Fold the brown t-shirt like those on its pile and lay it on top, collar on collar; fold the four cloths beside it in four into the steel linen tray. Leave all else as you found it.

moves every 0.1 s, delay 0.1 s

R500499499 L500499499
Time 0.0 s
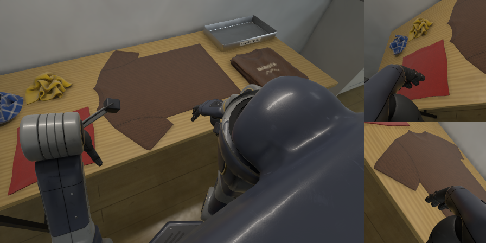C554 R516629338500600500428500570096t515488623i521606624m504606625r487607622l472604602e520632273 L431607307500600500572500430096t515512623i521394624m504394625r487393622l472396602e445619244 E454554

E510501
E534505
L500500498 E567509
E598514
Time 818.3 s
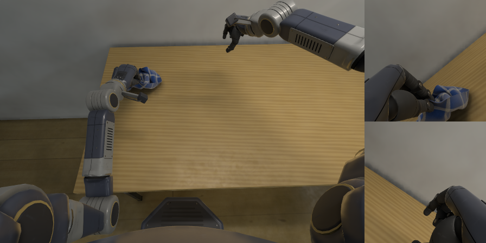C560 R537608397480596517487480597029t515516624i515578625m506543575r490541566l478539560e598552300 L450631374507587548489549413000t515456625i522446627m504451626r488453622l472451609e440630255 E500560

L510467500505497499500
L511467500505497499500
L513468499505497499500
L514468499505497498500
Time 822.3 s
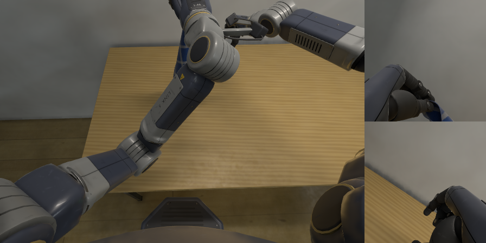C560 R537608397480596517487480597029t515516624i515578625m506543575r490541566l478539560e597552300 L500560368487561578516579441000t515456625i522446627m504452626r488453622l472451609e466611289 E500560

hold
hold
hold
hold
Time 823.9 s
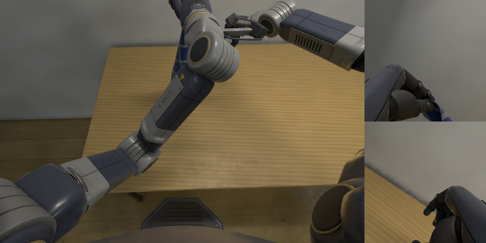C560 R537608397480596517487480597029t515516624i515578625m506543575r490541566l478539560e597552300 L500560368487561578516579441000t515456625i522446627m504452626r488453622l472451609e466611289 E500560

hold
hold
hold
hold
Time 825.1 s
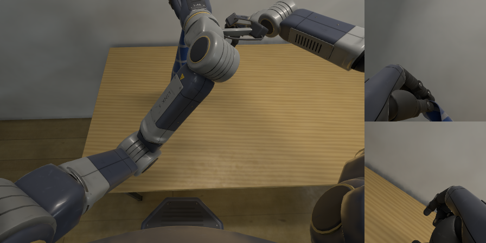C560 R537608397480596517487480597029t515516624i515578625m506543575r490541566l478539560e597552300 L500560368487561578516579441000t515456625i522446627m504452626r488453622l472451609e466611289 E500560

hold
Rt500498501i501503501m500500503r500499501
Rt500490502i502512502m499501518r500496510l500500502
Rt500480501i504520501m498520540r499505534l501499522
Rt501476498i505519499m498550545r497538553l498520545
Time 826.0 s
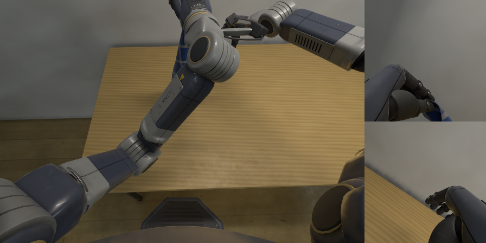C560 R537608397480596517487480597096t515488623i520604625m504604626r488602623l471595607e597552300 L500560368487561578516579441000t515456625i522446627m504452626r488453622l472451609e466611289 E500560

R499499498t500508502i501497501m500498500r500499499l501496501
R502500494501499498500t500517502i501489501m500488500r500492499l501491503
R505500489502497497500t500516501i500489500m500488500r500490499l500494503
R509501483503494495500t500511500i500491499m500489500r500489500l500490502
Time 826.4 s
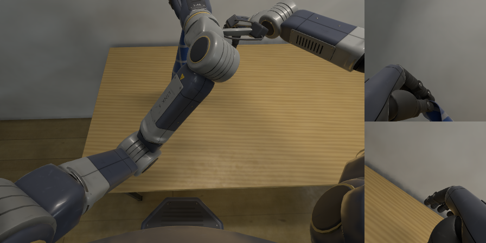C560 R538608395482597518484479597077t515502625i521593626m504596625r488596622l473591608e599552298 L500561368487561578517579441000t515456625i522446627m504452626r488453622l472451609e466611289 E500560

R511502479505492493500t500509499i500492499m500488500r500489500
R511502475506491491500t500505500i500488500m500488500r500488500l500494500e515495483
R510503472506491490500t500505500i500494500m500489500r500490500l500498500e515491481
R508503471505491490500t500504500i500495500m500495500r500495500e515494480
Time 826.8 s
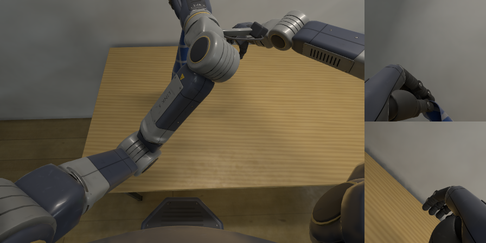C560 R544610385492597525469474592057t515510625i521582625m504582625r488582622l473583609e606549290 L500560368487561578516579441000t515456625i522446627m504452626r488453622l472451609e466611289 E500560

R506504471505490490500i500497500m500497500r500497500l500499500e513499482
R504504471506490490500t500501500i500499500r500499500e511498483
R503504471506490490500t500510499i500494499m500496499e510499483
R501504471505490490500t500503500i500498500m500499500
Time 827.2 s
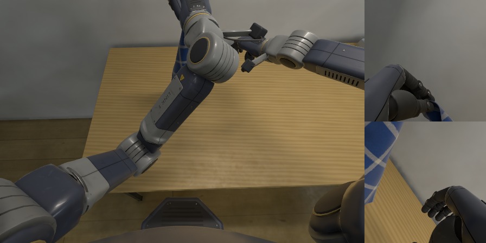C560 R547612373502595533452472583050t515514624i521580625m504579625r488580622l473582609e612550281 L500561368487561578517579441000t515456625i522446627m504452626r488453622l472451609e466611289 E500560

R499504471505490490500t499500500i500499500
R498504471506490490500t500496500m500502500
R497504471506490490500i500501500m500501500
R494504471505490491500t500499500
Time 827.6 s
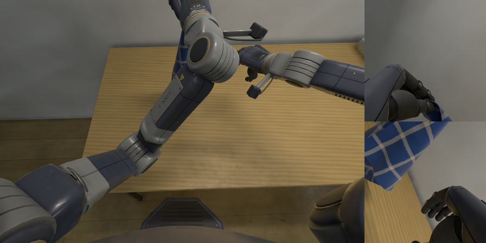C560 R547614361511590542436474573049t515514624i521579625m504579625r488580622l473582609e616553273 L500561368487561578516579441000t515456625i522446627m504452626r488453622l472451609e466611289 E500560

R491504472505490490500
R487504472506490490500
R483504472506490490500
R480505472506490490500
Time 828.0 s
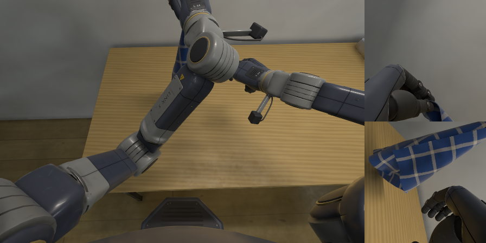C560 R542615350516584552423479560050t515514624i521579625m504579625r488580622l473582609e618558268 L500561368487561578516579441000t515456625i522446627m504452626r488453622l472451609e466611289 E500560

R477505472506490490500e500512502
R474504471506490490500
R472504472505490490500
R472504474505491491500
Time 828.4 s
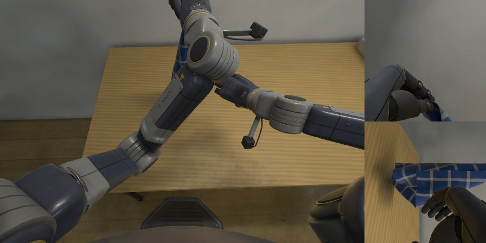C560 R531617339520576561412486545050t515514624i521579625m504579625r488580622l473582609e617564270 L500561368487561578516579441000t515456625i522446627m504452626r488453622l472451609e466611290 E500560

R473504476505492492500
R478503481504494494500
R484502486502495495500
R491501492501497497500
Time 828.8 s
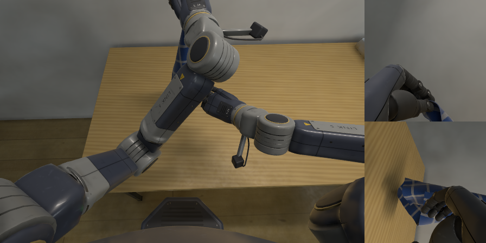C560 R522618331521571568407493536050t515514624i521579625m504579625r488580622l473582609e613571277 L500561368487561578517579441000t515456625i522446627m504452626r488453622l472451609e466611289 E500560

R496500497
hold
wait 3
R499500500
hold
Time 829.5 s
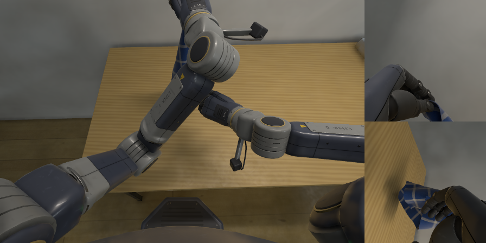C560 R522618330521570568407493535050t515514624i521579625m504579625r488580622l473582609e612571278 L500561368487561578516579441000t515456625i522446627m504452626r488453622l472451609e466611289 E500560

R499500500
hold
hold
hold
Le490496510
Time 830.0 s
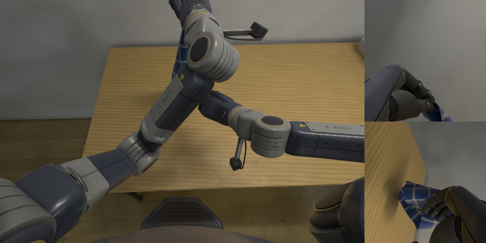C560 R522619331521570568407493535050t515514624i521579625m504579625r488580622l473582609e612571278 L500561368487561578516579441000t515456625i522446627m504452626r488453622l472451609e466611289 E500560

Le480491520
Le477487524
Le477485523
Le476482523
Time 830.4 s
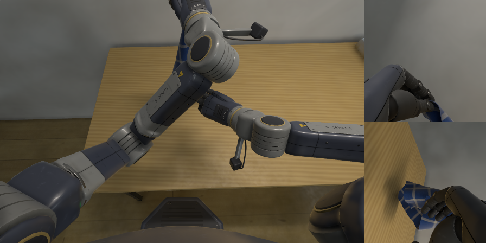C560 R522618331521570568407493535050t515514624i521579625m504579625r488580622l473582609e612571278 L500560368487561578517579441000t515456625i522446627m504452626r488453622l472451609e457606299 E500560

Le476479523
Le477476522
Le478474521
Le479471520
